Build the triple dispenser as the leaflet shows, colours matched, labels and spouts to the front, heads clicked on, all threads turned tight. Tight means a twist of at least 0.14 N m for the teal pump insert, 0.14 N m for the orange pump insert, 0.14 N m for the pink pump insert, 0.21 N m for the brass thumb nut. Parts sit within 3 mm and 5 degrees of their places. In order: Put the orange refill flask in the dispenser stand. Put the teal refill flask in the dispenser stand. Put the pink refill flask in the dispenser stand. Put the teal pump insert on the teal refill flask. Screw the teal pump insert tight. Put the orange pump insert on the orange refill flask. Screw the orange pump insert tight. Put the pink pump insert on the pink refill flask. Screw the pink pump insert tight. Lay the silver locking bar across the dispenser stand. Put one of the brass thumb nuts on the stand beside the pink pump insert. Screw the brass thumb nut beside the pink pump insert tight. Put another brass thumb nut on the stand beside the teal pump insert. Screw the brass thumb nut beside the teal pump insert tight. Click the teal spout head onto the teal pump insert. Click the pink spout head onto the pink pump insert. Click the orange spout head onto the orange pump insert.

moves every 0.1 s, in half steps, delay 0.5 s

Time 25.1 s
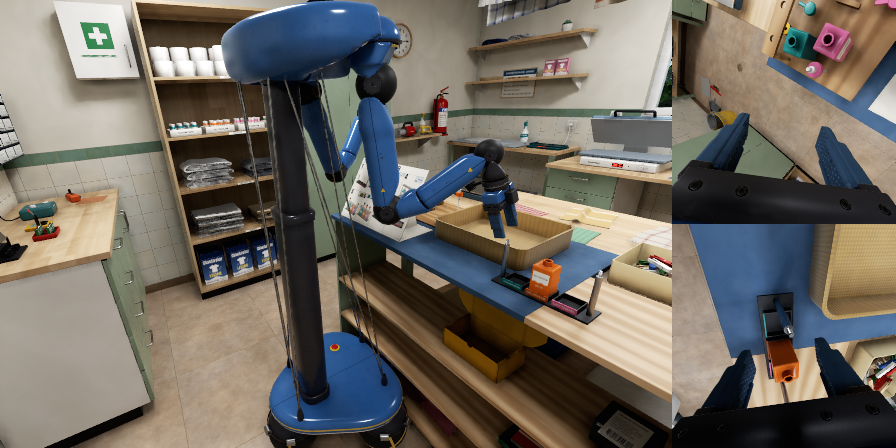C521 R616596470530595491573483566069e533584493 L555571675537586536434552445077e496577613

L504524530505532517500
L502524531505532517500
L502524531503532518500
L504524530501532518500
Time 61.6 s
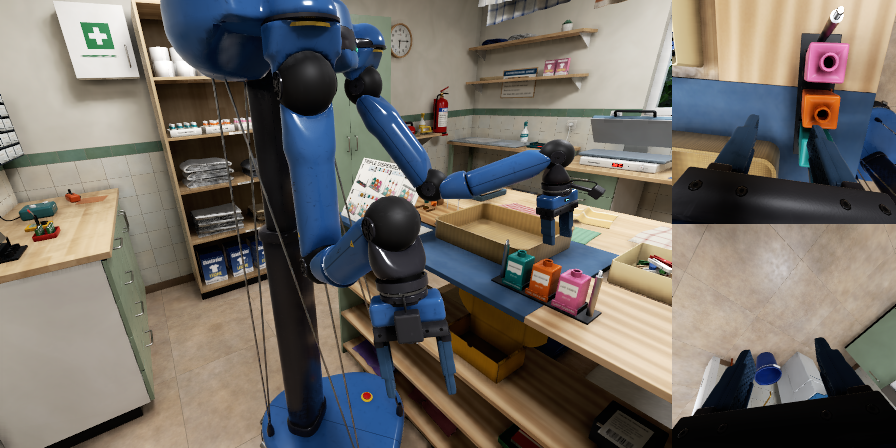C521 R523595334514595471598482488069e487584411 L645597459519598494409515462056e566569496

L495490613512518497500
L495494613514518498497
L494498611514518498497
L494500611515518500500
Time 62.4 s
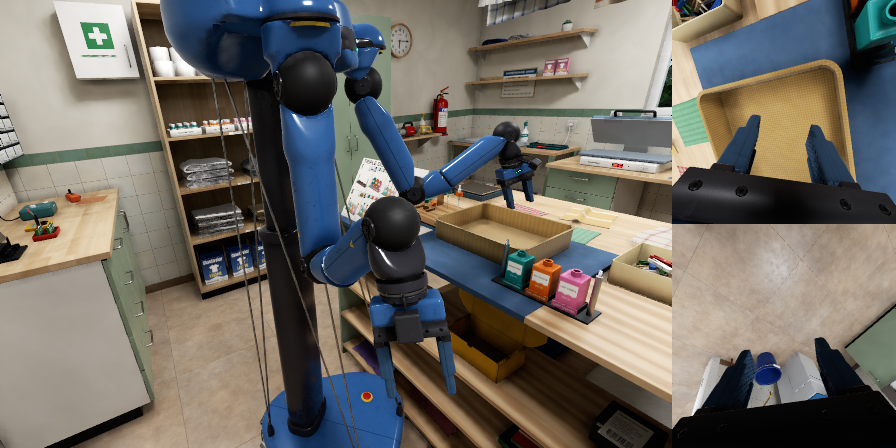C521 R523595333514595471598482488069e487584411 L644589508530595497405530493053e558576515

L494500611515516502500
L494500611514516505500
L492502612512518505500
L492502612510518508500
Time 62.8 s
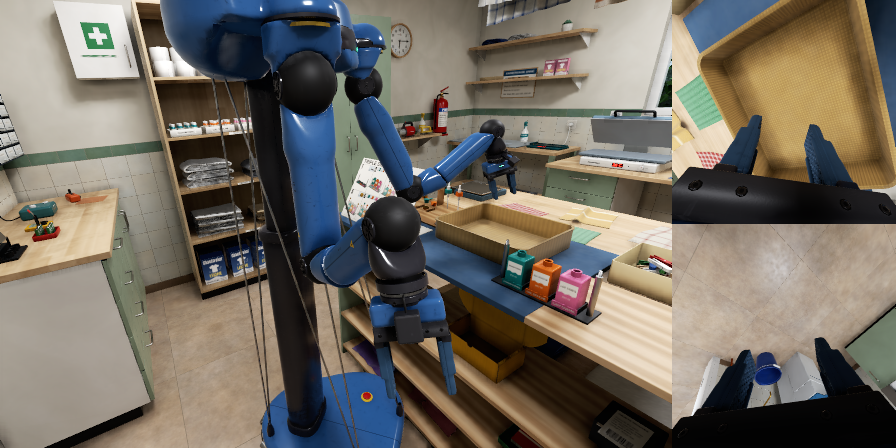C521 R523595333514595471598482488069e487584411 L642589533530595503405530509050e558576523

L492504610507518511500
L491506608505518511500
L491506608504518514500
L490508608500520516500
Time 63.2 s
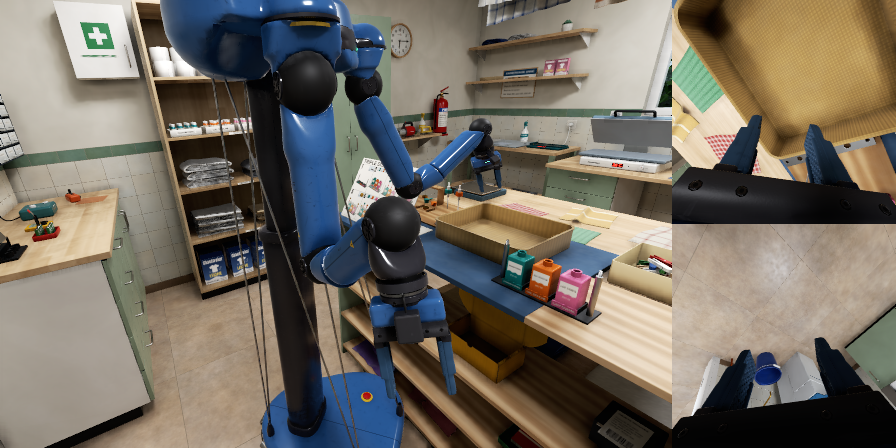C521 R523595333514595471598482488069e487584411 L641589557529595508407526524050e560574531

L489508606498520517500
L489510606496520518500
L490510608495518520500
L491508598494516518500
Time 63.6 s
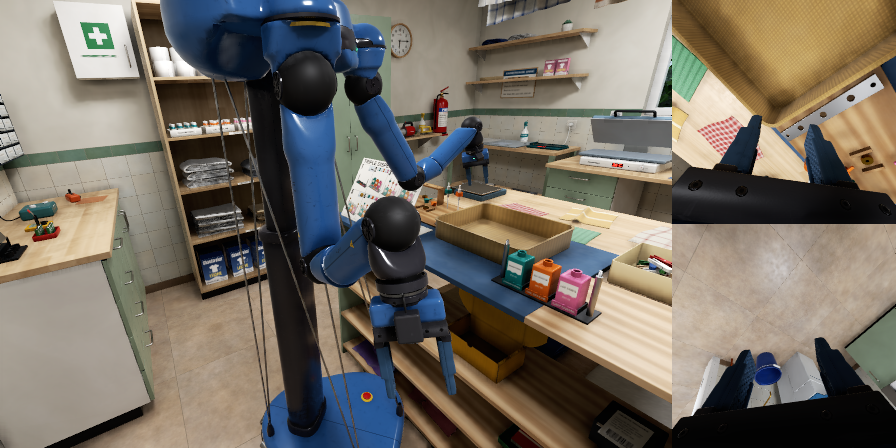C521 R523595333514595471598482488069e487584411 L639591582522597509409517539050e565568543

L491506577495514514500
L494504549496510509500
L499500521
hold
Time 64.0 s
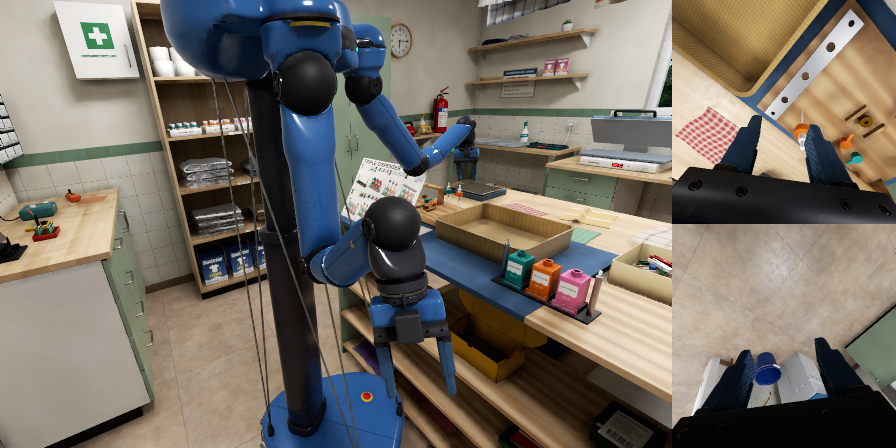C521 R523595333514595471598482488069e487584411 L637593606510599504415506552050e572555559

hold
hold
hold
hold
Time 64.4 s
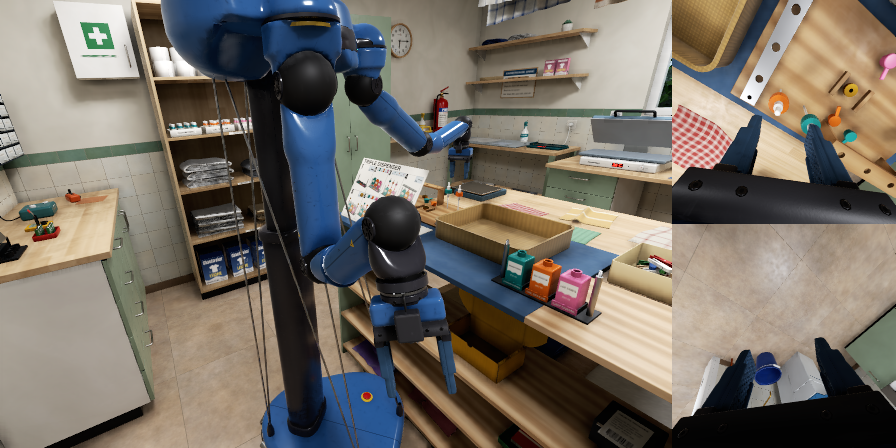C521 R523595334514595471598482488069e487584411 L636594621500600499420501560050e577543568

hold
hold
hold
B495504500
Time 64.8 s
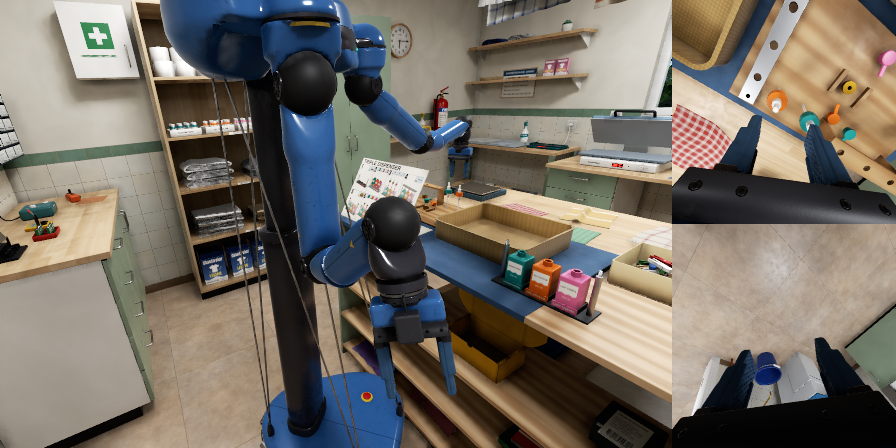C521 R523595333514595471598482488069e487584411 L636594621500600500420500560050e577543568

B487511500
B480517500
L494502510 B478520500
B479519500
B485513500
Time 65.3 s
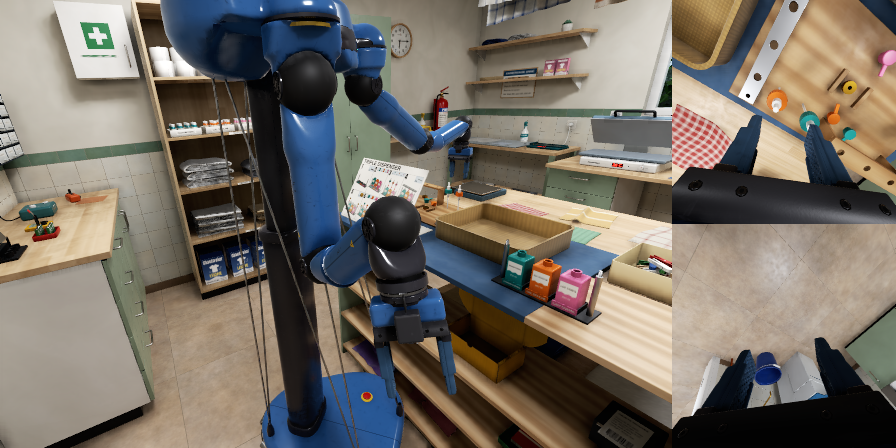C521 R523595333514595471598482488069e487584411 L636594621500600500420500560050e576544568

hold
hold
hold
hold
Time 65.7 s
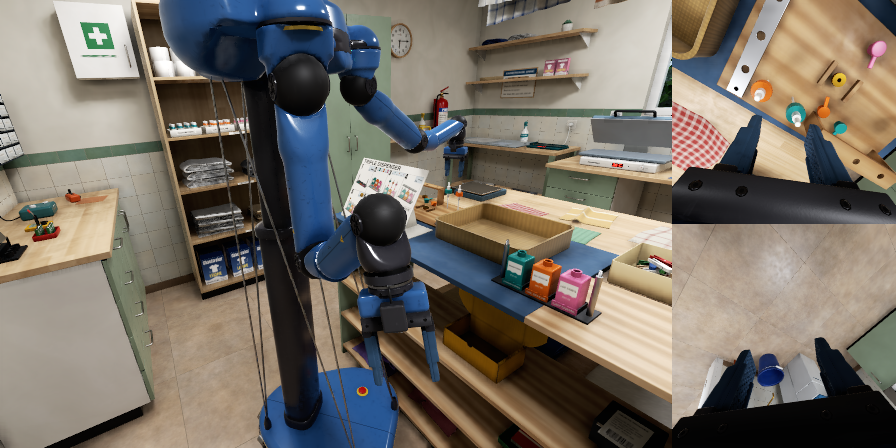C521 R517595343514595471598482488069e481584422 L630594631500600500420500560050e570544579

hold
hold
L496502509500500500500
hold
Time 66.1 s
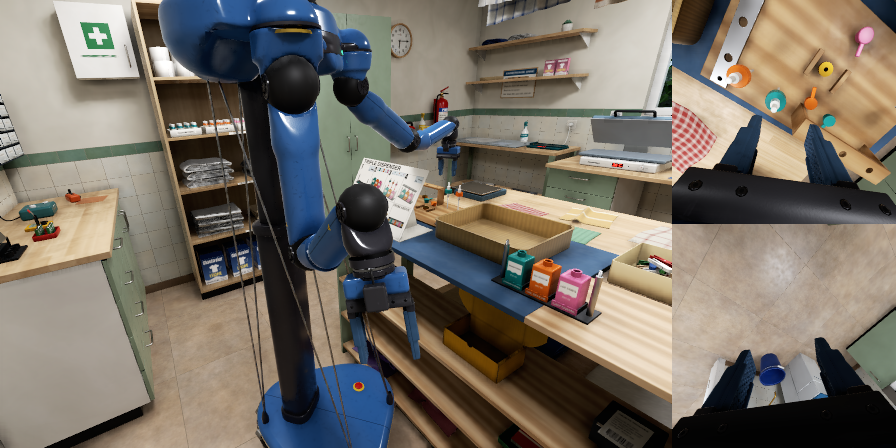C521 R516595347514595471598482488069e480584424 L628594634500600499420501560050e569543580

hold
hold
L500506494500494500500
L499518496500486500500
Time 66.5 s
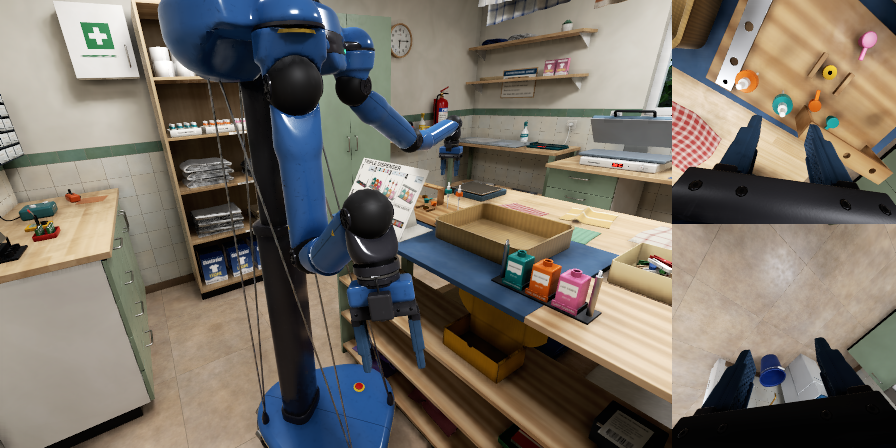C521 R516595346514595471598482488069e480584423 L628594634500600500420500560050e569543580

L501530496500478500500
L502538491500472500500
L503546489500474500500
L506550490500480500500
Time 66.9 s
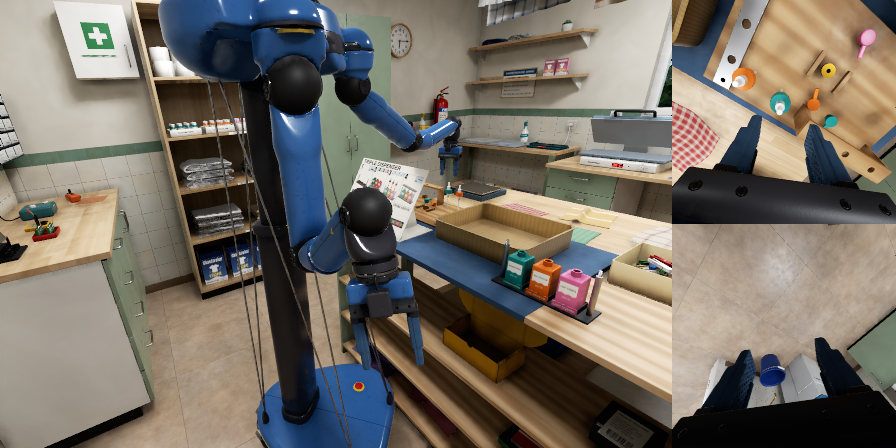C521 R516595346514595471598482488069e480584423 L629594633500600500419500559050e569544580

L504546493
L501540498502496499500
L498534501
L498524501
